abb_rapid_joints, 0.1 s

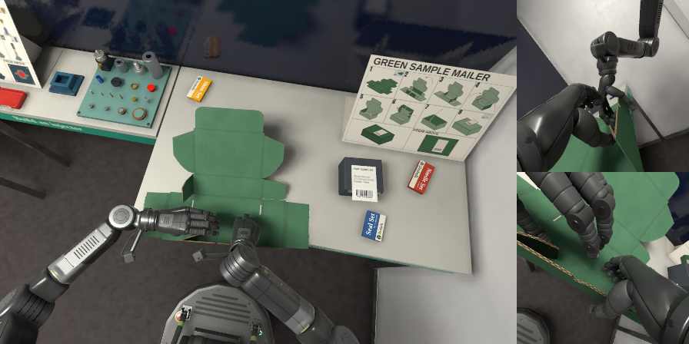R joints 33 24 -55 110 17 -88 53, 419 -64 821, -11 0 -99, 99 10 -11, 71, tips 15 7 125, 22 96 124, 4 91 124, -12 83 122, -28 85 109. L joints 27 36 -42 90 125 -51 -86, 413 36 880, 8 -71 -70, -7 69 -72, 70, tips 14 -5 124, 21 -90 125, 4 -89 125, -12 -90 121, -27 -92 108. Torso joints 325. Base. Camera 328 -133 1715, 33 6 -94, 18 -98 0
T_ROB_R: MoveAbsJ [33.3,24.2,-55.2,110.2,16.6,-88.0,53.1], vmax, fine, tool0;
T_ROB_R: g_MoveTo 71.1;
T_ROB_R: Set_thumb [15.0,7.3,124.6];
T_ROB_R: Set_index [22.2,95.6,124.3];
T_ROB_R: Set_middle [4.5,91.1,123.9];
T_ROB_R: Set_ring [-12.4,83.2,122.0];
T_ROB_R: Set_little [-27.9,85.3,109.5];
T_ROB_L: MoveAbsJ [26.8,35.6,-42.4,90.2,124.8,-50.7,-86.2], vmax, fine, tool0;
T_ROB_L: g_MoveTo 69.7;
T_ROB_L: Set_thumb [13.6,-4.7,124.3];
T_ROB_L: Set_index [20.9,-89.5,125.4];
T_ROB_L: Set_middle [3.7,-89.3,125.3];
T_ROB_L: Set_ring [-12.5,-90.0,121.4];
T_ROB_L: Set_little [-27.4,-92.2,108.1];
Set_torso [325.4];
Set_base [0.0,0.0,0.0];

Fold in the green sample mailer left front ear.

T_ROB_R: MoveAbsJ [33.2,23.8,-55.4,107.9,18.9,-89.1,52.3], vmax, fine, tool0;
T_ROB_R: g_MoveTo 56.6;
T_ROB_R: Set_thumb [14.8,8.3,124.6];
T_ROB_R: Set_index [21.2,86.5,125.4];
T_ROB_R: Set_middle [4.4,89.7,125.1];
T_ROB_R: Set_ring [-12.5,83.0,122.0];
T_ROB_R: Set_little [-27.9,85.3,109.3];
T_ROB_L: MoveAbsJ [25.6,39.8,-38.3,89.8,127.9,-53.2,-87.0], vmax, fine, tool0;
T_ROB_L: g_MoveTo 65.9;
T_ROB_L: Set_thumb [15.2,-8.1,124.3];
T_ROB_L: Set_index [20.9,-87.0,125.4];
T_ROB_L: Set_middle [3.7,-87.8,125.3];
T_ROB_L: Set_ring [-12.5,-88.0,121.4];
T_ROB_L: Set_little [-27.4,-90.2,109.1];
Set_base [0.1,0.0,0.0];
